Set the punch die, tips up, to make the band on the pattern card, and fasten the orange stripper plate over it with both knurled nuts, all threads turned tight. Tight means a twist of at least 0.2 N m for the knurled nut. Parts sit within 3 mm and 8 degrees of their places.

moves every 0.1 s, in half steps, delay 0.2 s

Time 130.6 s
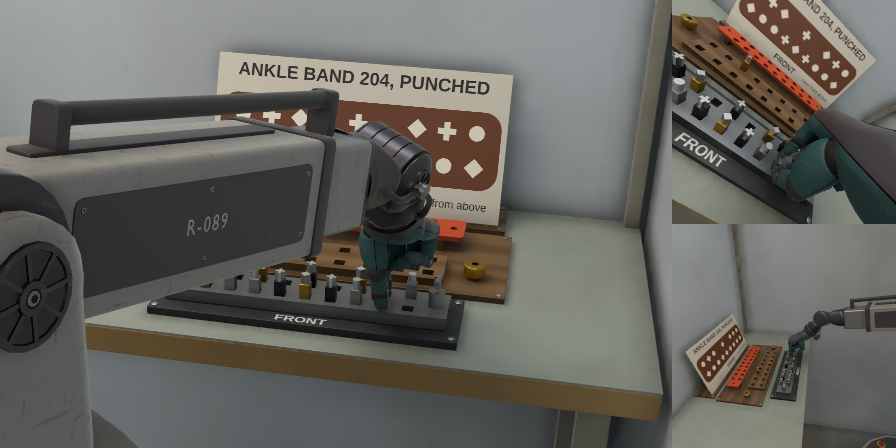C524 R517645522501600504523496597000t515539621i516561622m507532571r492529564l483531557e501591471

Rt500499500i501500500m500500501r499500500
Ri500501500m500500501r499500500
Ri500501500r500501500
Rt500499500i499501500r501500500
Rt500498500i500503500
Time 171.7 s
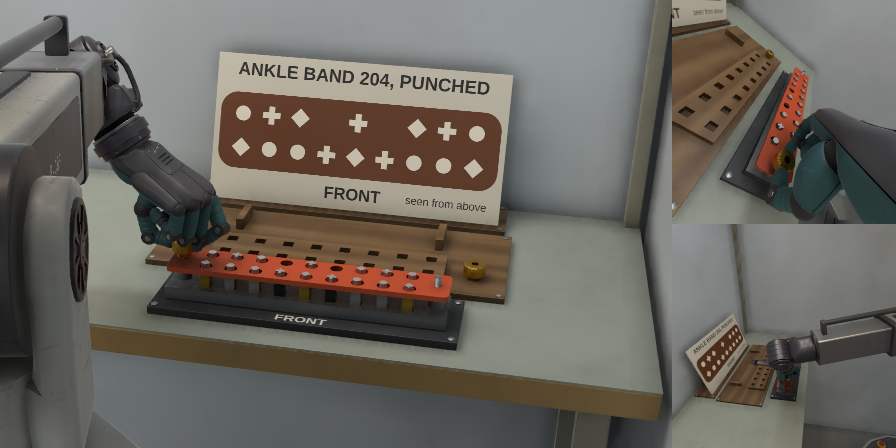C524 R460640537500600502592501460004t517529604i518564605m507533570r492529565l483531556e435587515

R502500500498556500500
R504500501498524501500
hold
hold
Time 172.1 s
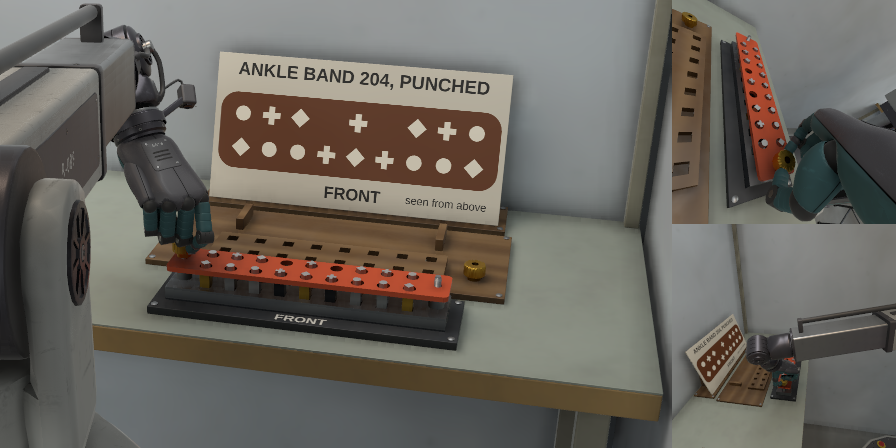C524 R460640537501600501560501420004t516529604i518564605m507533570r492529565l483531556e440588530

R502502499500496500500t502507497i502491496
R502502499500490500500t500502499i500497499r500500499
R504500499498476500500t499500500i500501500r500500499
R504502499498458500500t500499500r499500500
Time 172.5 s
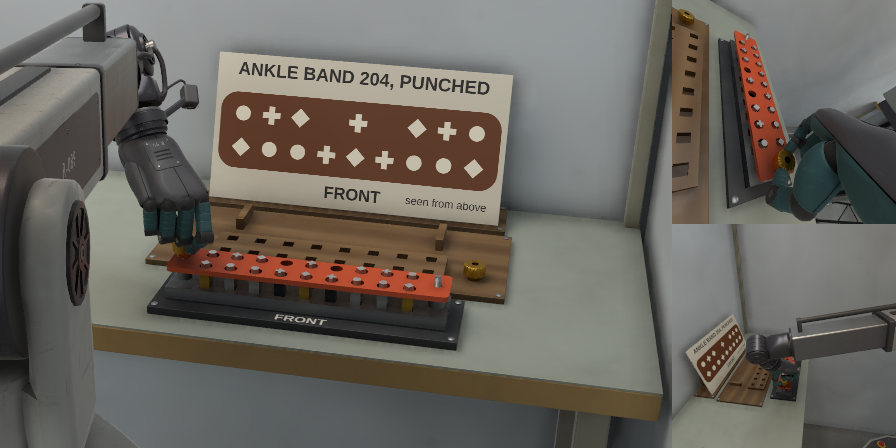C524 R460640537500600501561501421004t517529604i518565605m507533570r492529565l483531556e441588531

R504502499500440500500t500499500i500501500r499500500
R502500499500422500500t500498500r500500499
R502498499500408498500t499496500i500503500r500500499
R503498497500398498500t498493501i499507500m500501506r500500503l500500502
